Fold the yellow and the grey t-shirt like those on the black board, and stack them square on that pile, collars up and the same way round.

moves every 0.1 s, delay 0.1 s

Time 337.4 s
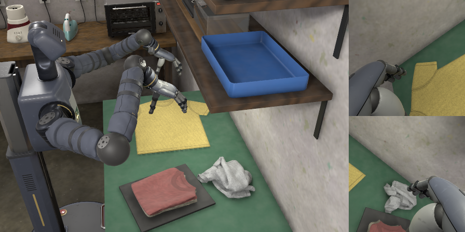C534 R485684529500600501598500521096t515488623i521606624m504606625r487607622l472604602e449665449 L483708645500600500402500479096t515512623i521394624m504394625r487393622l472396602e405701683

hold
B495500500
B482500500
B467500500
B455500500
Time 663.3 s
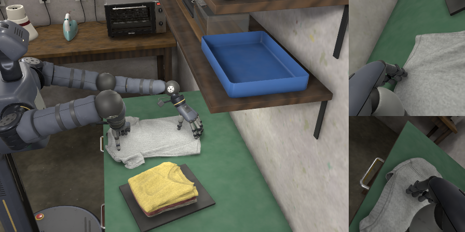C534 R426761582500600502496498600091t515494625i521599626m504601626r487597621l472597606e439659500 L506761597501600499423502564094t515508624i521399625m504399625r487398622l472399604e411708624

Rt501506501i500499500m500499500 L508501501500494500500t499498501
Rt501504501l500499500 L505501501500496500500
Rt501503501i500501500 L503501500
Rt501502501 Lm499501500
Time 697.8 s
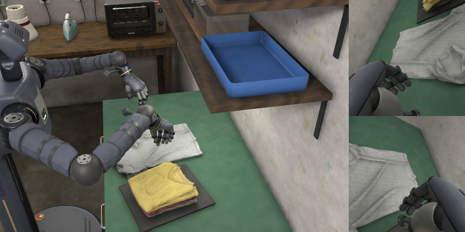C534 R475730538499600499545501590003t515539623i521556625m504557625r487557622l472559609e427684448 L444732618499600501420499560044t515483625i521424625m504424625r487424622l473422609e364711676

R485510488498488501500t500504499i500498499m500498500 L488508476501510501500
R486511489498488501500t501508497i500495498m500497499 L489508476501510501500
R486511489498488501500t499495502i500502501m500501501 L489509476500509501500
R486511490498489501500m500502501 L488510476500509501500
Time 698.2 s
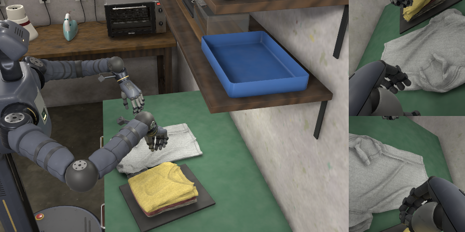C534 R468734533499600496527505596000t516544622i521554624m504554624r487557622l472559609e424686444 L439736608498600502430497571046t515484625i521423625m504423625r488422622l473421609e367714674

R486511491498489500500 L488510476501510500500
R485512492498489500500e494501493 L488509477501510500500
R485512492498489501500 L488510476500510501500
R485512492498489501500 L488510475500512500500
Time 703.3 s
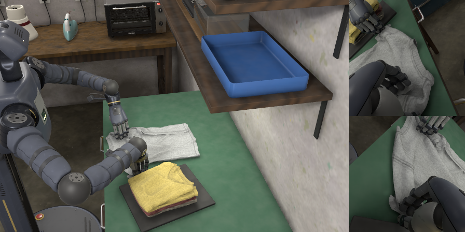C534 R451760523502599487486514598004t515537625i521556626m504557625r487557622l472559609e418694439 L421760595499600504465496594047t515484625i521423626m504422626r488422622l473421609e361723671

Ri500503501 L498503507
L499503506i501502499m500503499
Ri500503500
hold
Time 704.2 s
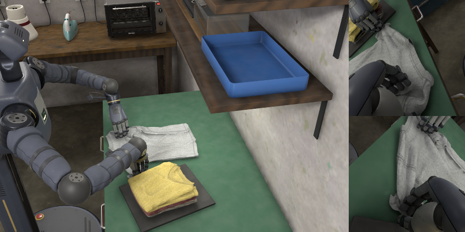C534 R451760523502599487486514598007t515536625i521558625m504558625r487558622l472560609e418694439 L421760598498600504465495594046t515484625i521423625m504423625r488422622l473421609e359722673

R500484500m500502500 L500483501
R500479501i500498500 L500478500i500499500m500499500
R499479503 L503478501
R498482506501500501500i500496499 L508481504499499500500m500499500
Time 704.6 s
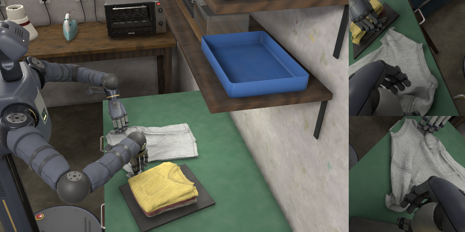C534 R451753523503599486486514598014t515533625i521563626m504561625r487561622l472563609e418691438 L421752598498600505465495594045t515484625i521424625m504424625r488422622l473421609e361720674

R497485510502501501500 L515484508498499499500
R497486513503502500500 L522486512498498499500
R496488515504502500500 L525488512497498499500
R495490516504501501500 L526491512497499499500
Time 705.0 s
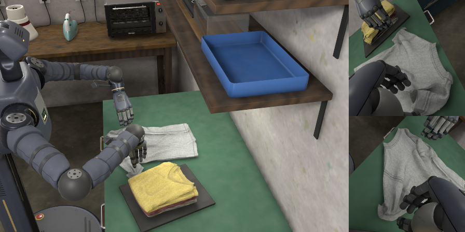C534 R449746528502599490488510599012t515533625i521560625m504561625r487561622l472563609e419690439 L429745602499600502463498593046t515484625i521423625m504423625r488422622l473421609e364717674

R495493517503501501500 L525494510498499499500
R495495518503502500500 L524496509
R495496519503502500500 L524498508499500499500
R494496519502501500500e508498509 L524498507498500499500
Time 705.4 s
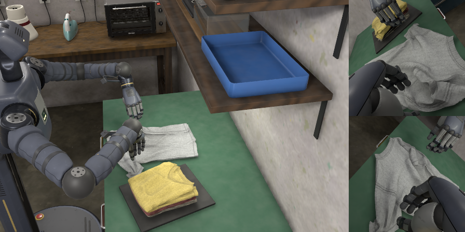C534 R447743536501600495490505599012t515533625i521560625m504561625r487561622l472563609e421690442 L440743607500600499462501592046t515484625i521423625m504423625r488422622l473421609e369717672

R494496521502501500500e509497510 L524499507498500499500
R494497522503501500500e509498511 L525499507
R494498521e509501512 L523499506499500499500
R495499519502501500500 L520499505
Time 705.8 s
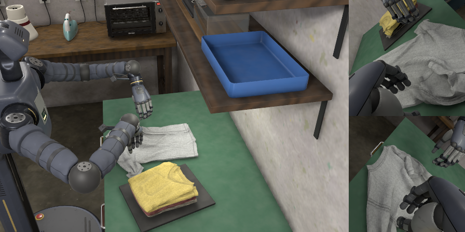C534 R444742545501600498491502600012t515533625i521560625m504561625r487561622l472563609e425689446 L450742610501600497462504592046t515484625i521423625m504423625r488422622l473421609e375716668

R495499516 L516499504499500499500
R496500512 L512500502
R498500506501500500500 L507500501
hold
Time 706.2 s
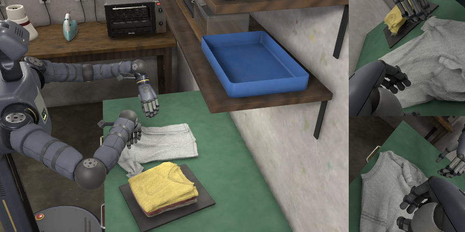C534 R442741552500600500492500600012t515533625i521560625m504561625r487561622l472563609e428690451 L457742611502600495462505592046t515484625i521423625m504423625r488422622l473421609e379716666

hold
hold
R497500505t500497500i500503500m500502500r500502500l500502500 L503500499500499500500t500502500i500497500m500497500r500497500l500497500
R494500511t500489500i500511500m500510500r500509500l500510500 L508500496501498499500t500511500i500489500m500489500r500489500l500489499
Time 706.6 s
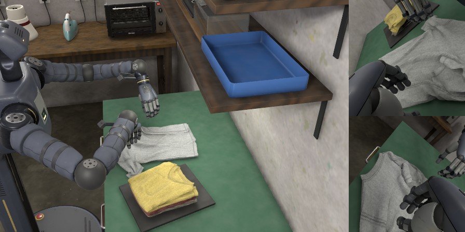C534 R442741552500600500492500600013t515533625i521560625m504561625r487561622l472563609e428690451 L457742611502600495462505592046t515484625i521423625m504423625r488422622l473420609e380716665

R491500516t500481500i500519500m500516500r500516500l499514501 L513500493502498499500t500519500i500481500m500481500r500483500l500483497
R489501519t500476499i499523500m500520500r501521500l499523500 L516501492502498499500t500518499m500482500r500483499l500485496
R488502521t500474499i500526500m500522500r500525500l500524497 L517501492502497498500t500511499i500489500r500489499
R488502521t500479499i500517500m500519500r500518501l501518495 L517502492502497498500
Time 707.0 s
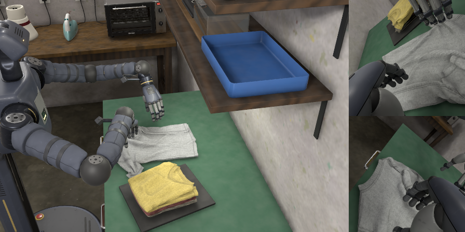C534 R438742559500600500492500600055t515512625i521583625m504580626r488580622l471585610e431691456 L463743608504600498459503591083t515502624i521405625m504404625r487404622l473403606e384715662

R488502519t500487500i500512500m500515500r500514499l501510496e508500516 L517503492502497498500
R489503518501500500500t500495500r500507499e507500515 L518502492502497497500
R490504517i500502500e506503514 L517502492502498497500
R490504516501499500500e506502516 L517503493502498498500
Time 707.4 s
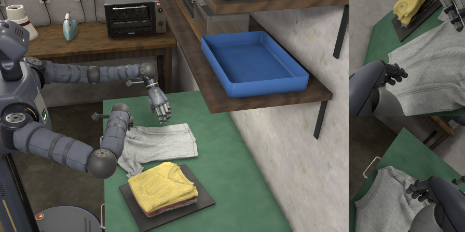C534 R433743568500600501492499600088t515495624i521599626m504598626r487598622l472598606e434691463 L471744605507600501455502589089t515505624i521401625m504402625r487401621l473401605e389715658

R490504515e505503514 L517503493502497498500
R491504515 L517503493502497498500
R491505514 L517504493502498498500
R491505513501499500500 L517505493502498498500
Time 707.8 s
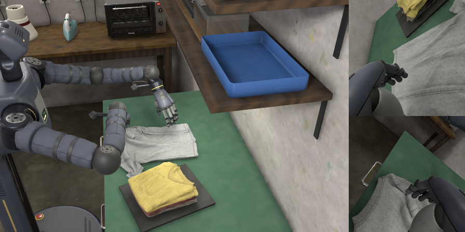C534 R429745574500600501491499600088t515495624i521598625m504598626r487599621l472599605e437693470 L479745602509599505452500588089t515505624i521401625m504402625r487401621l473401605e394714653

R492506512 L519506494502498498500
R492507512 L520507493502498497500
R491508511501499500500 L521508492502498497500
R491509511 L521510493502498497500
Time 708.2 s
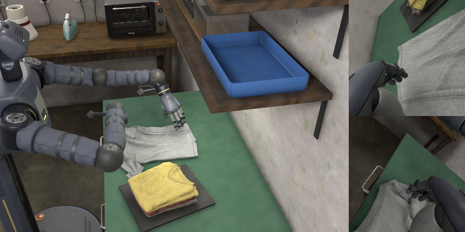C534 R425748580500600502490498599088t515495624i521598625m504598626r487599621l472599605e438695475 L488748600512599508449499586089t515505624i521401625m504402625r487401621l473401605e399713646

R493511509 L519511494502498497500
R495512508501500500500 L515512495502498498500
R496513505 L509513497
R498514502 L504514498
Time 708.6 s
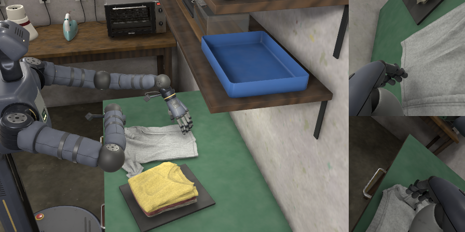C534 R422753584500600503489497599088t515495624i521598625m504598626r487599621l472599605e438699480 L496753597515598511447498585089t515505624i521401625m504402625r487401621l473401605e403713639

R499516500 L501514500
R500516500 L500513500e499502500
R500513500 L500510500
R500509500 L500507500
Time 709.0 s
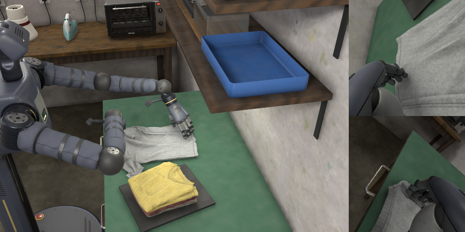C534 R422760584500600503489497599088t515495624i521598625m504598626r487599621l472599605e437703480 L496759597515598511447498584089t515505624i521401625m504402625r487401621l473401605e404714637

R500504500 L500504500
hold
hold
L502501500
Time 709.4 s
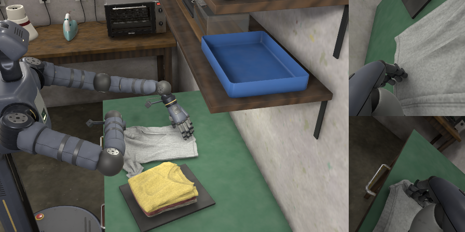C534 R422761584500600504489496599089t515495624i521598625m504598626r487599621l472599605e437704480 L496760597515598511447499584089t515505624i521401625m504402625r487401621l473401605e404714637

L503501501
Rt500501501 L505501501t501500501
L507501501
Rm501501500 L508501501
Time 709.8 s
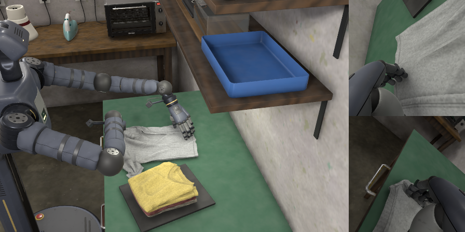C534 R422761584500600504489496599088t515495624i521598625m504598626r487599621l472599605e437704480 L498760597515598511447499585089t515506624i521401625m504402625r487401621l473401605e404714636

Rm501501499 L508501501
L507501501
Rr500498500l501498501 L507501501t499498500
Rt500504501i500497501m500498501r500494500l501495502 L508501502
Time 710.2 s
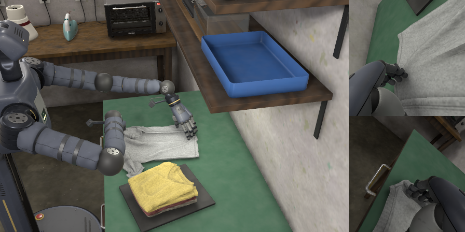C534 R422761584500600503489497599088t515495625i521598625m505599625r487599621l472599605e437704480 L501760598515598511447499585089t516506625i521401625m504402625r487401621l473401605e406712632

Rt500509502i500495501m499497501 L508501502
L508501501t499499500
Rt500510501i500496500m500497500 L508501501
Rt500511501i500497500 L507501501
